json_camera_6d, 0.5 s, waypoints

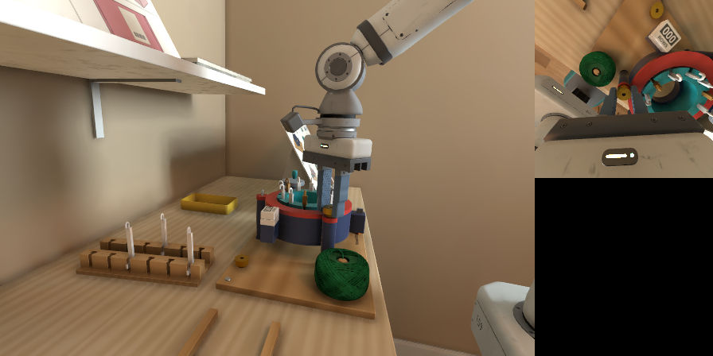R 109 50 491, -2 98 22, -53 -20 82, 25. Base. Camera 1060, 3 -98 -22
{"arm": {"position": [0.109, 0.050, 0.491], "rotation": [-0.848, 0.096, -0.521, -0.530, -0.198, 0.825], "gripper": 0.025}, "base": [0.000, 0.000, 0.000]}

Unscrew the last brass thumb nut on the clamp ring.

{"arm": {"position": [0.109, 0.051, 0.491], "rotation": [0.206, 0.225, -0.952, -0.978, 0.019, -0.207], "gripper": 0.000}, "base": [0.000, 0.000, 0.000]}
